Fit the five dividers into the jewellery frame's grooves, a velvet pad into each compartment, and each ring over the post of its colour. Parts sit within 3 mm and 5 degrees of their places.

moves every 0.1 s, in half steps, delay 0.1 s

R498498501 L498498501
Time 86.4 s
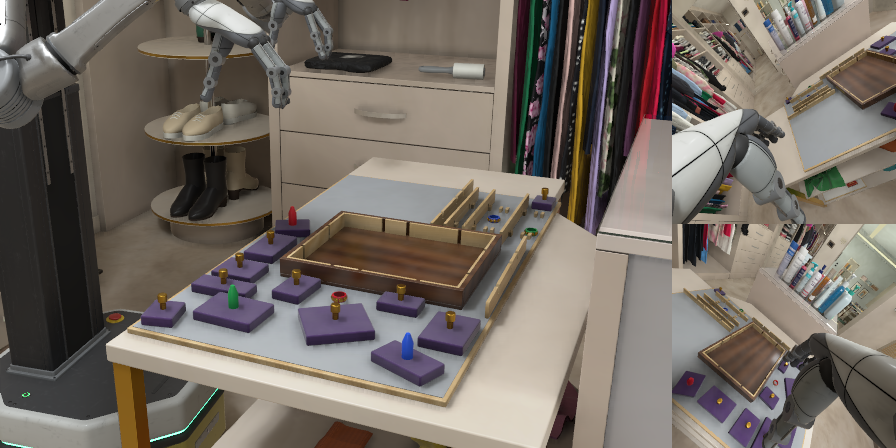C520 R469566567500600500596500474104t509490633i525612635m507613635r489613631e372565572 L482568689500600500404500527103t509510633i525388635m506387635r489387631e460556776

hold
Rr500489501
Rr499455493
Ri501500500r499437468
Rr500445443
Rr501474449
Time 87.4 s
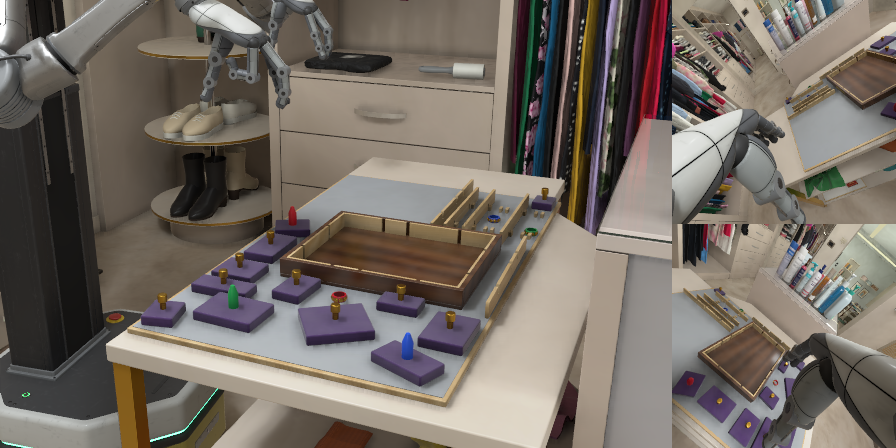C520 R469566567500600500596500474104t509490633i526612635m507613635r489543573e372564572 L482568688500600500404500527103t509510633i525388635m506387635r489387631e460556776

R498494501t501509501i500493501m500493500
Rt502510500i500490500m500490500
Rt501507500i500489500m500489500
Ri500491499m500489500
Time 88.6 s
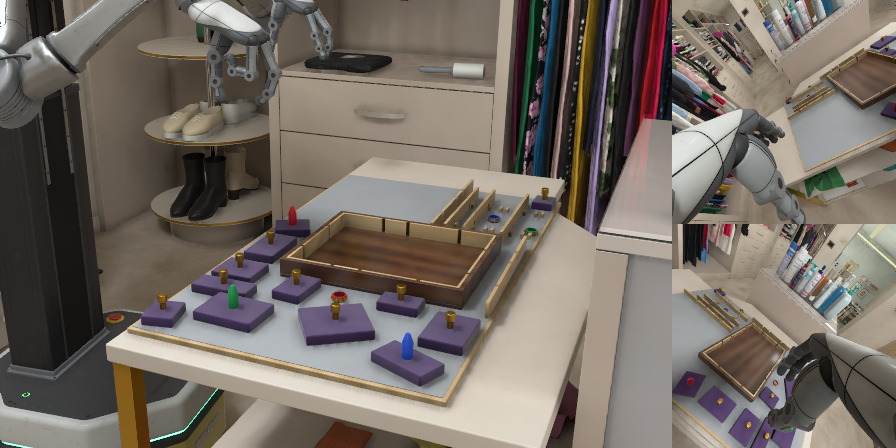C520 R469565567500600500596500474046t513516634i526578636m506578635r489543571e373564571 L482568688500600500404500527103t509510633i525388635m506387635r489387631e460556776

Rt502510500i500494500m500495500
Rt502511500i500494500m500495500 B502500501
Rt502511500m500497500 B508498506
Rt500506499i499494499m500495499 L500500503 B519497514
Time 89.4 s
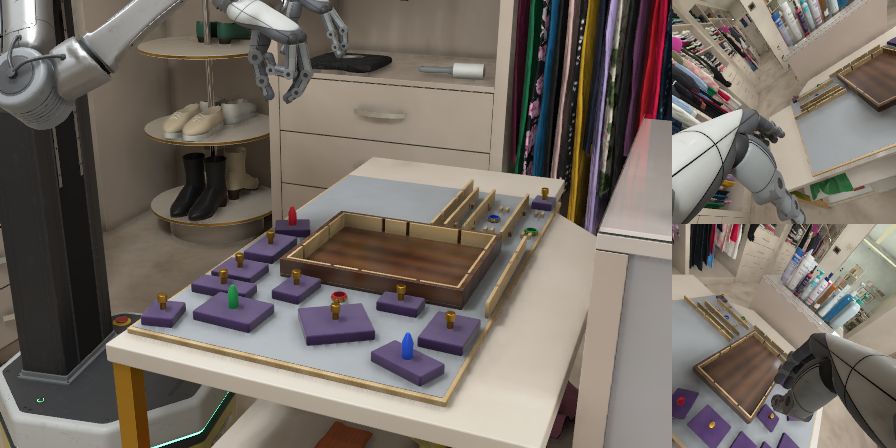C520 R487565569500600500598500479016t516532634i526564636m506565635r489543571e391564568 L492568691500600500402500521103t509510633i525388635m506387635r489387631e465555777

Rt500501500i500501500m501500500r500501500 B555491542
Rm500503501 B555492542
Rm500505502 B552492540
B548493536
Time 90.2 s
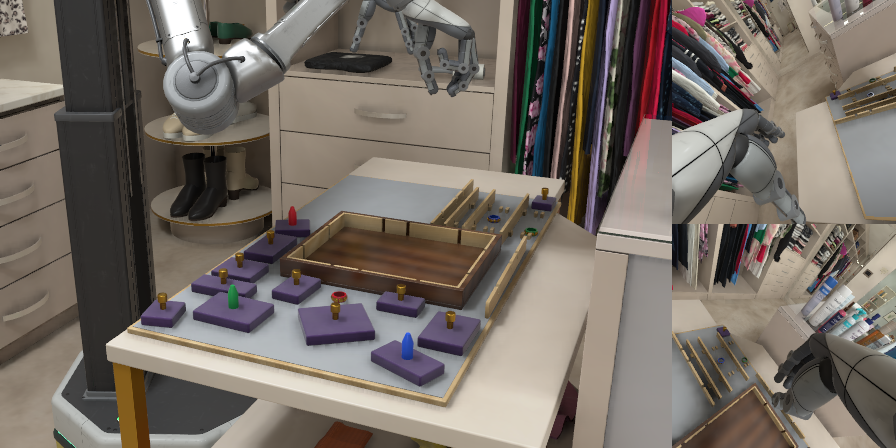C520 R549566584499600500600501500014t516535634i526565635m507565635r489544571e454564563 L529569705499600500400499500103t509510633i525388635m506387635r489387631e483556783

hold
hold
hold
hold
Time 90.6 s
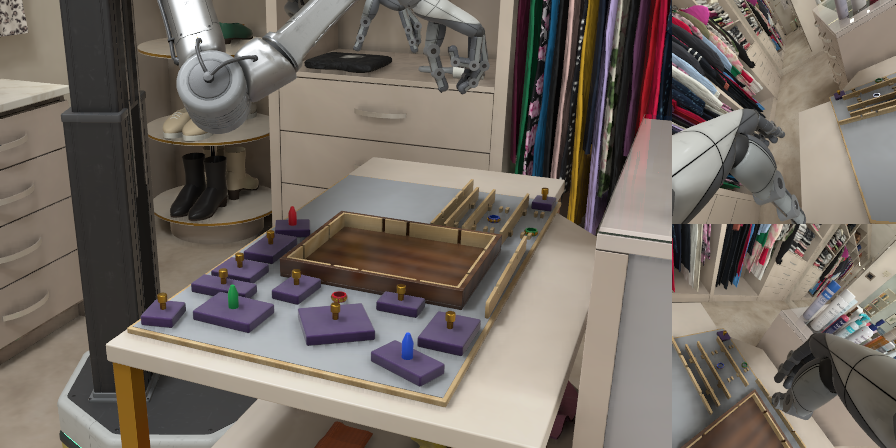C520 R551565586500600500600500502014t516535634i526565635m507565635r489544571e458564563 L529568706500600500400500499103t509510633i525388635m506387635r489387631e484556784

hold
hold
hold
hold
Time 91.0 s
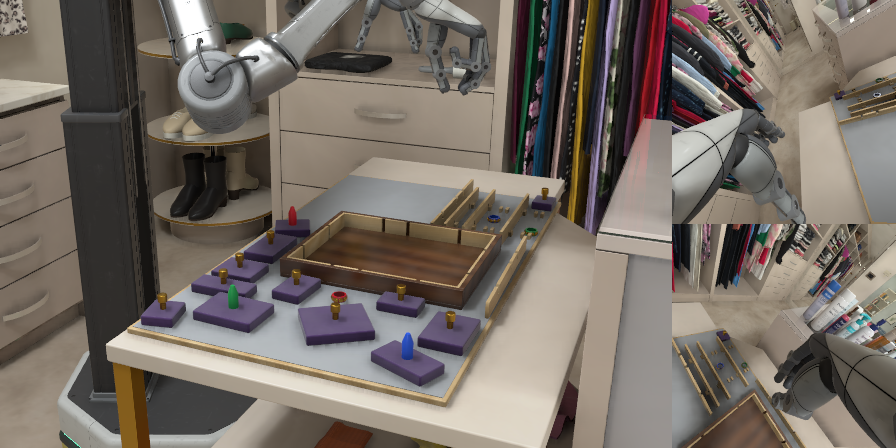C520 R552566586500600500600500502014t516535634i526565635m507565635r489544571e458564563 L530569706500600500400500499103t509510633i525388635m506387635r489387631e484556784

hold
hold
R498502501 L498504501
R498516501e503518500 L498516501e500518500
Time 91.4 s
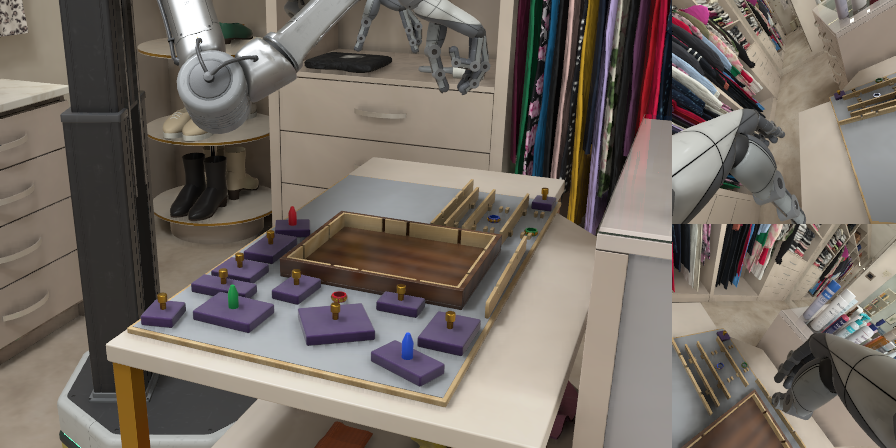C520 R552565586500600500600500501014t516535634i526565635m507565635r489544571e458564563 L530569706500600500400500499103t509510633i525388635m506387635r489387631e484556784

R497532502e503536500 L497534502e502534499
R497544502e503546500 L498544501e501546502
R498542501e503544500 L498542501e502544499
R498534501e506538501 L498534501e504538499
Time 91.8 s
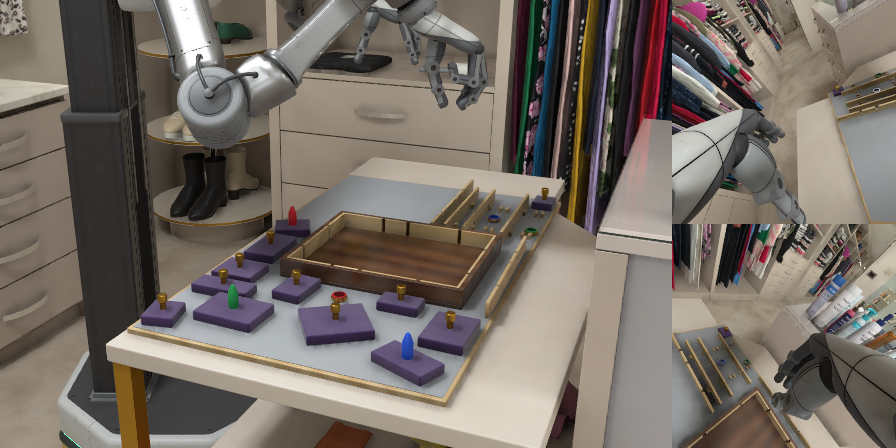C520 R552573586500600500600500502014t516535634i526565635m507565635r489544571e458570563 L530576706500600500400500499103t509510633i525388635m506387635r489387631e484562784

R498516501 Le503520500
L498502501
hold
hold
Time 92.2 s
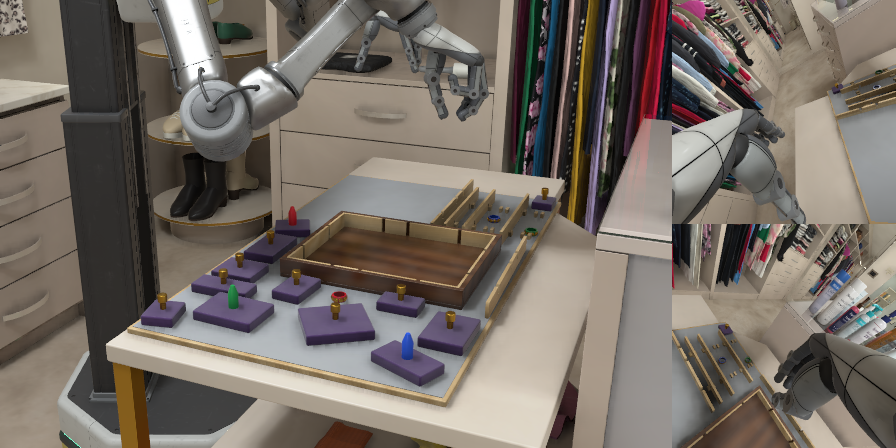C520 R552576586500600500600500502014t516535634i526565635m507565635r489544571e458575563 L530579706500600500400500499103t509510633i525388635m506387635r489387631e484567784

hold
R507488485500504500500
R518476467500508500500
R536476437500516500500
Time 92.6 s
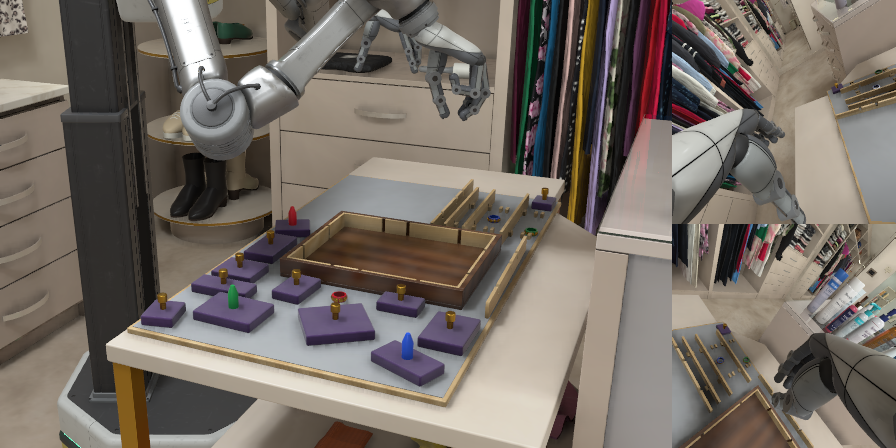C520 R553575584500600500600500500014t516535634i526565635m507565635r489544571e459575563 L530580706500600500400500499103t509510633i525388635m506387635r489387631e484567784

R549486414500524500500
R551500410499528498500
R547514418499526498500
R539538431499522498500
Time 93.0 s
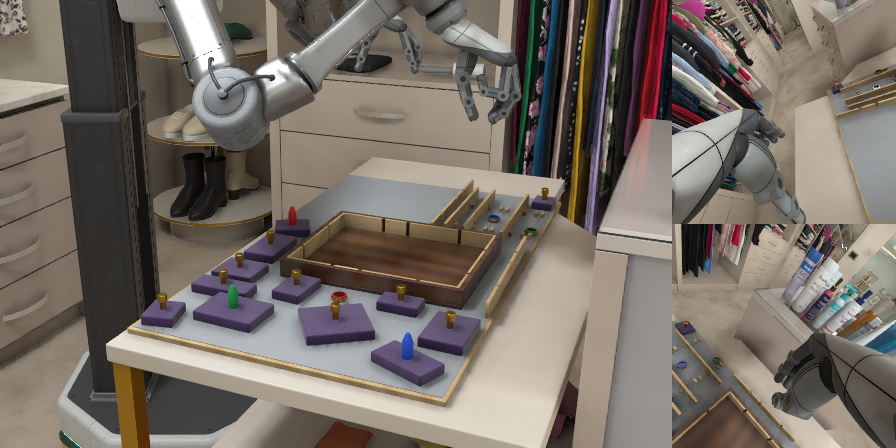C520 R563574567499600501599501483014t516535634i526565635m507566635r489544571e465570560 L530580706500600500400500499103t509510633i525388635m506387635r489387631e484567784

R533564442499518498500
R525594455498514497500
R520612466498510497500
R511622477499506498500
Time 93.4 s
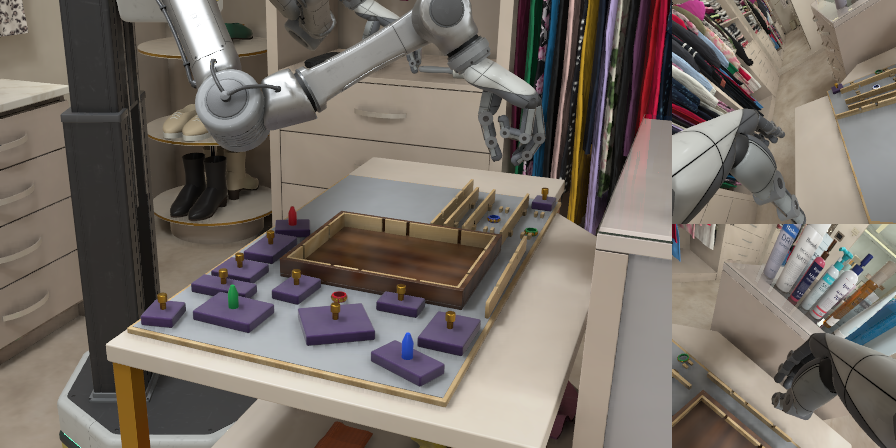C520 R570589555500600501596501472014t516535634i526565635m507566635r489544571e465571562 L530580706500600500400500499103t509510633i525388635m506387635r489387631e484567784

R507624485499504498500
R503614493
R499602498
R498574501
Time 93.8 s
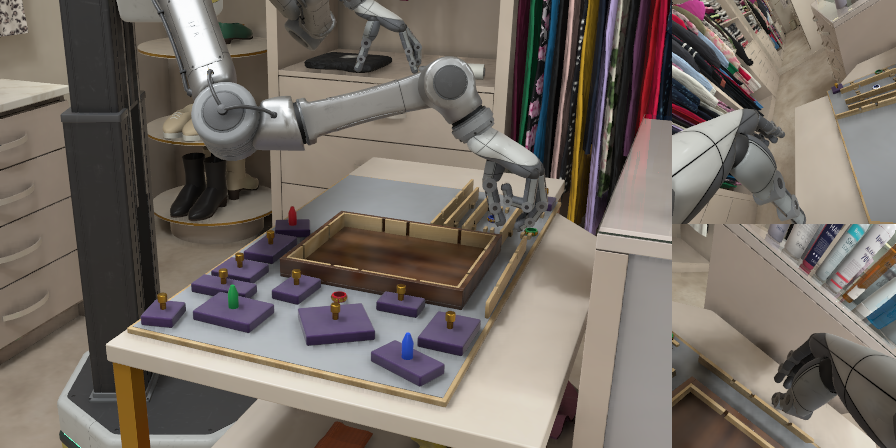C520 R572613552499600501595501470014t516535634i526565635m507566635r489544571e462576567 L530580706500600500400500499103t509510633i525388635m506387635r489387631e484567784

R497546502
R498522504
R498512504
hold
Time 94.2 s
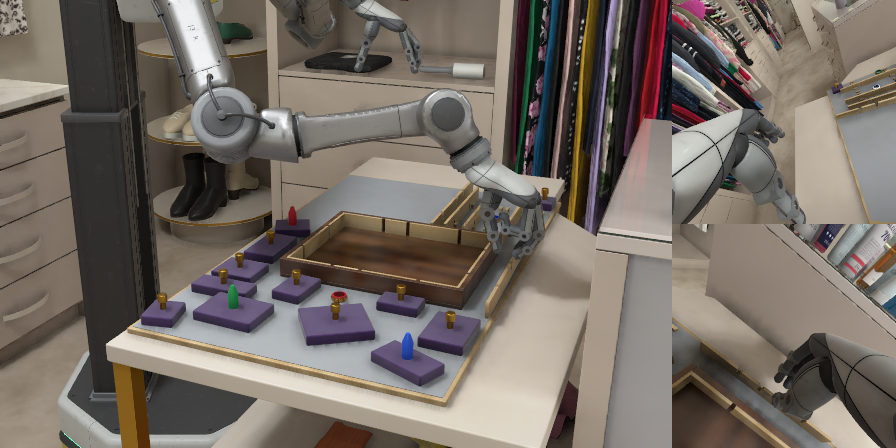C520 R572623552500600500595500470014t516535634i526565635m507566635r489544571e461579570 L530580706500600500400500499103t509510633i525388635m506387635r489387631e484567784

hold
hold
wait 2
R498514501
R496528501
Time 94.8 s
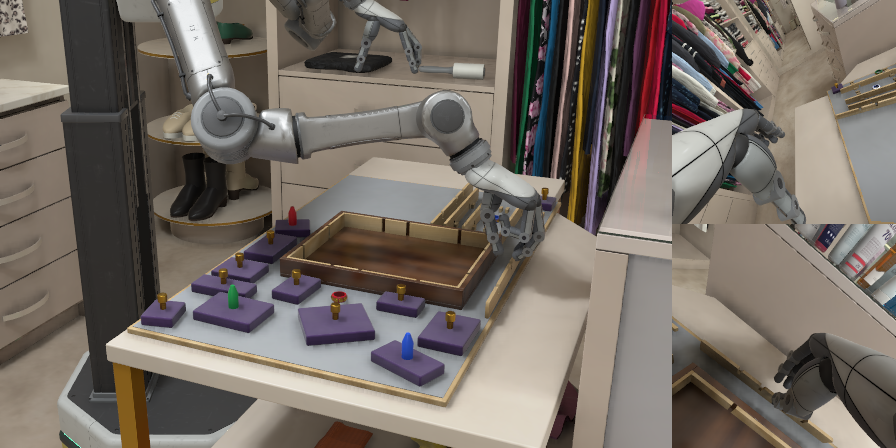C520 R572623552500600500595500470014t516535634i526565635m507566635r489544571e461579570 L530580706500600500400500499103t509510633i525388635m506387635r489387631e484567784

R496534501
R498528501
R498516501
hold
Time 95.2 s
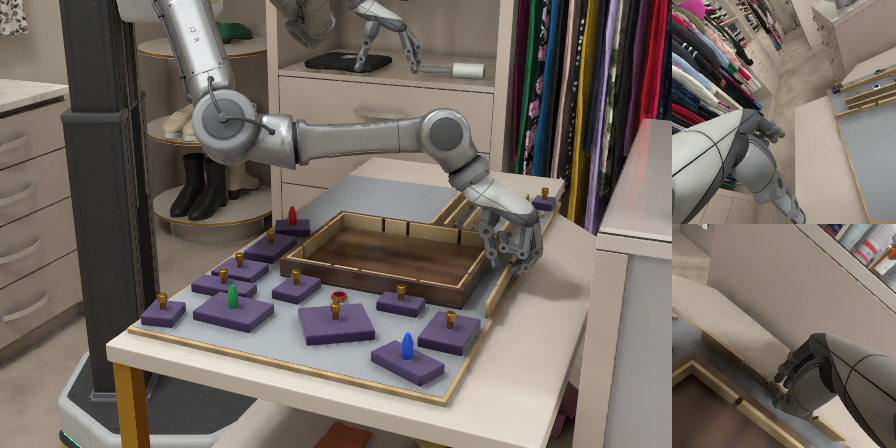C520 R572630552500600500595500470014t516535634i526565635m507566635r489544571e461580572 L530580706500600500400500499103t509510633i525388635m506387635r489387631e484567784

hold
hold
Rt504519496i498487495m499487494
Rt504523494
Rt504522493i498487495m499487493
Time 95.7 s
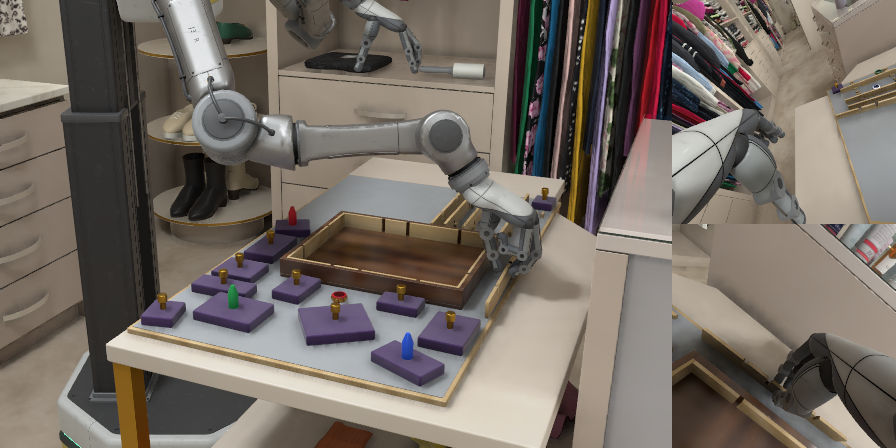C520 R572630552500600500595500470001t517542633i525560634m506560633r489544571e461580572 L530580706500600500400500499103t509510633i525388635m506387635r489387631e484567784

Rt506527488i498487494m500488493
Rt506528487
hold
Rm498488493
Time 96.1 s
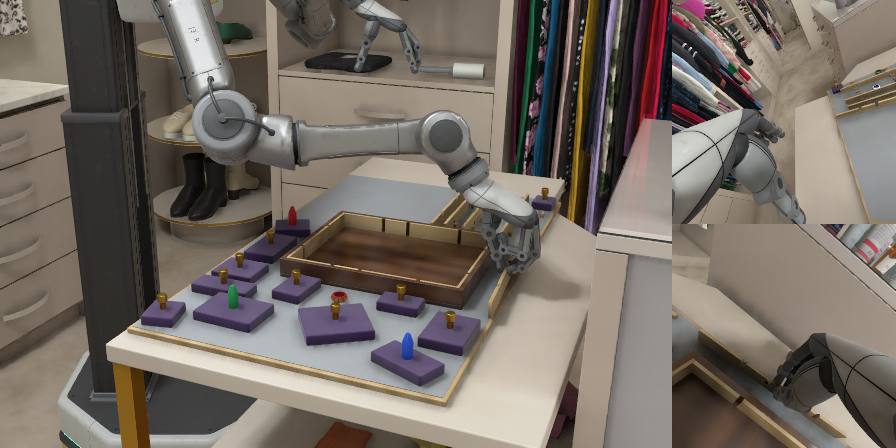C520 R572630552500600500595500470000t518544633i526559633m508559632r489544571e461580572 L530580706500600500400500499103t509510633i525388635m506387635r489387631e484567784

hold
hold
R497472502
R492446503500496500500
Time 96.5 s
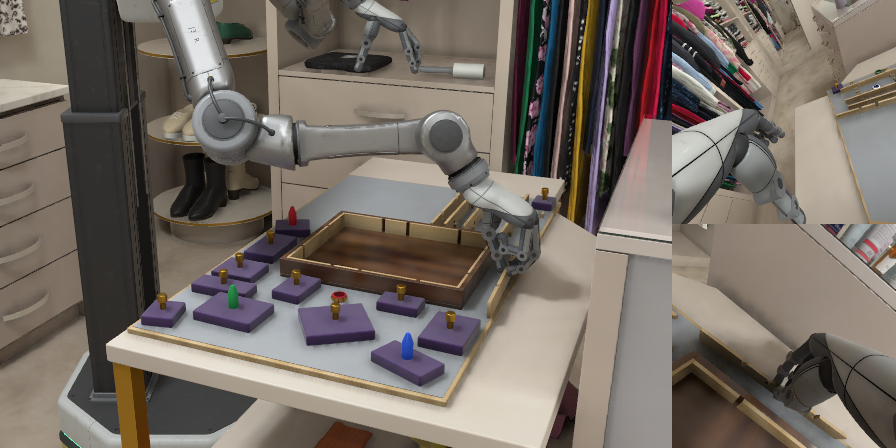C520 R572630552500600500595500470000t518544633i526560634m505559632r489544571e461580572 L530580706500600500400500499103t509510633i525388635m506387635r489387631e484567784

R474430501503484498500
R451432500507468495500
R434446500511450495500
R427462500511440492500
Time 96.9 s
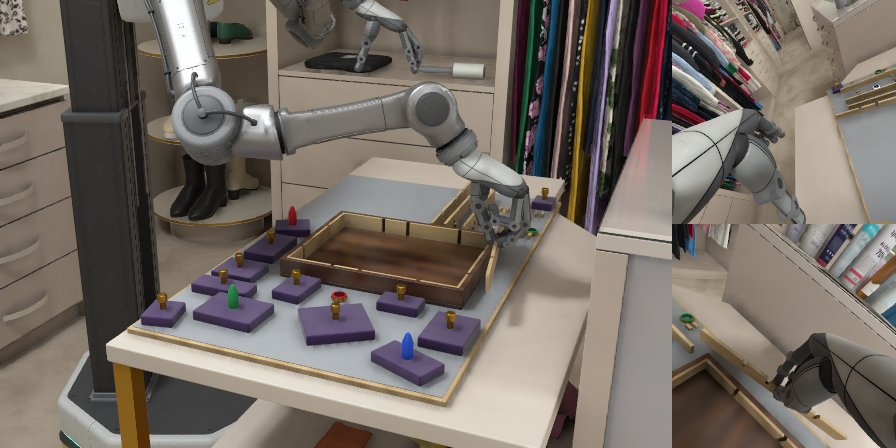C520 R565617552502600503599498485000t518544633i526560634m505559632r489544571e454578565 L530580706500600500400500499103t509510633i525388635m506387635r489387631e484567784

R430478501513434491500
R432488501514434488500
R435492502514434485500e460452447
R437496501513434484500e473462462
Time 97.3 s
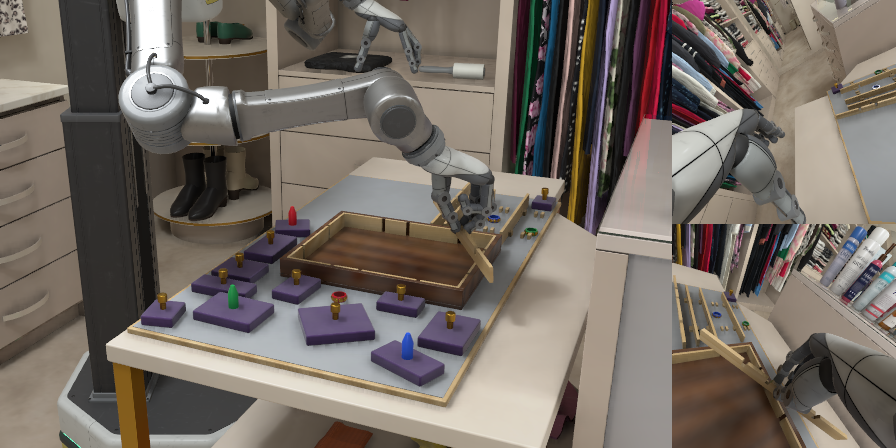C520 R551613553506599512595490530000t518544633i526560634m505559632r489544571e440568550 L530580706500600500400500499103t509510633i525388635m506387635r489387631e484567784

R437498501512434482500e487472475
R437500501512434482500e497482485
R435500502511434480500
R432504501509436479500
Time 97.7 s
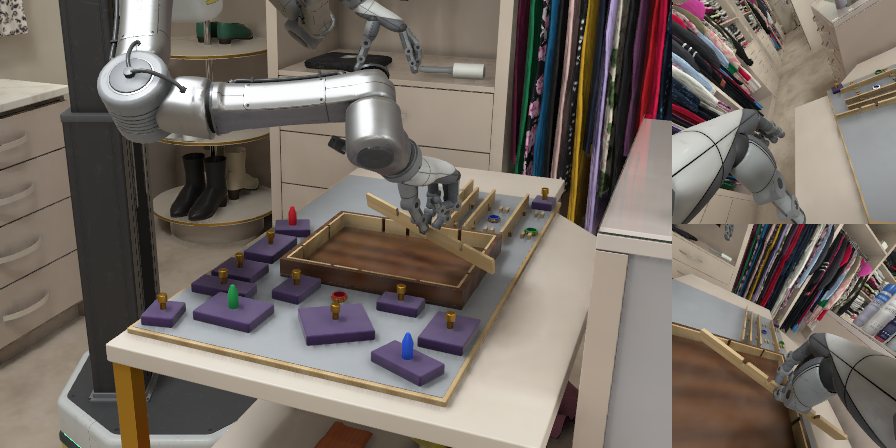C520 R539614553510597523569476568000t518544633i526560634m505559632r489544571e435562544 L530580706500600500400500499103t509510633i525388635m506387635r489387631e484567784

R431512503507442478500
R435518502506452481500
R452524502505468489500
R472526502504484495500
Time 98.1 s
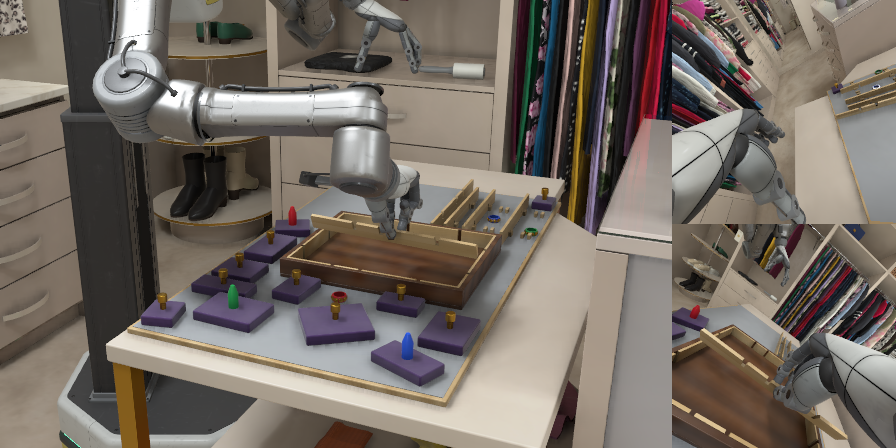C520 R525616554514594532534465587000t518544633i526560634m505559632r489544571e434562544 L530580706500600500400500499103t509510633i525388635m506387635r489387631e484567784

R487520502502492499500
R494510502
hold
hold
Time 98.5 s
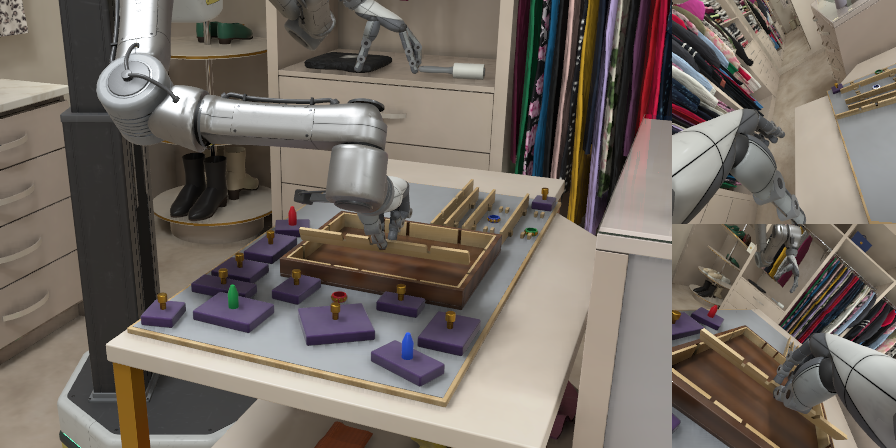C520 R523620554514593534529464588000t518544633i526560634m505559632r489544571e434563545 L530580706500600500400500499103t509510633i525388635m506387635r489387631e484567784

hold
R498498501
hold
hold
R497498502499500498500
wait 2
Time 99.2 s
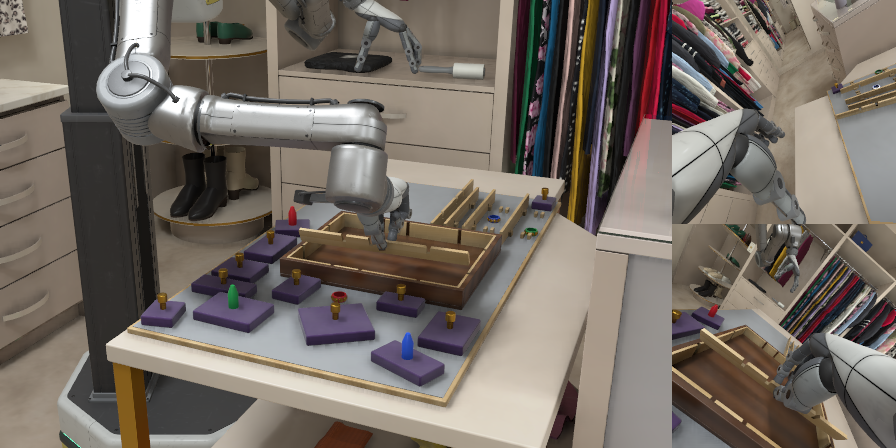C520 R523620554514593533529464589000t518544633i526560634m505559632r489544571e434563545 L530580706500600500400500499103t509510633i525388635m506387635r489387631e484567784

hold
hold
R501496502495500503500
R503496505486502508500
R503500505483502507500
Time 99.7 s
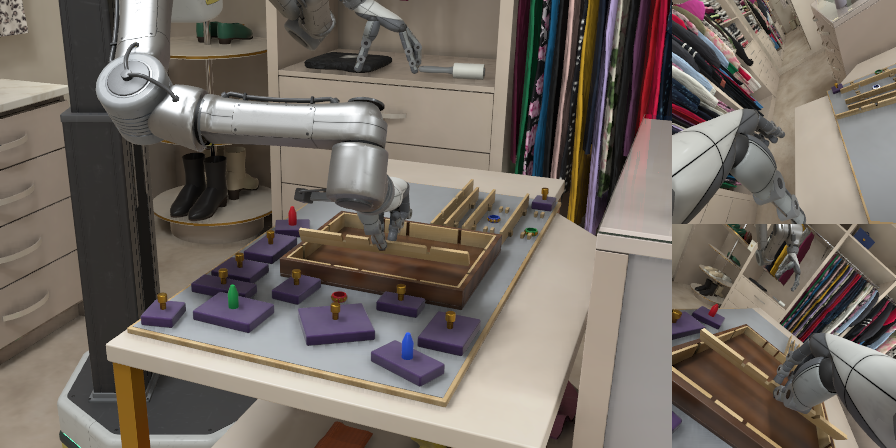C520 R523620554513594531530467589000t518544633i526560634m505559632r489544571e434563544 L530580706500600500400500499103t509510633i525388635m506387635r489387631e484567784

R502504503
R498508501
R498508501
R497504502499500498500
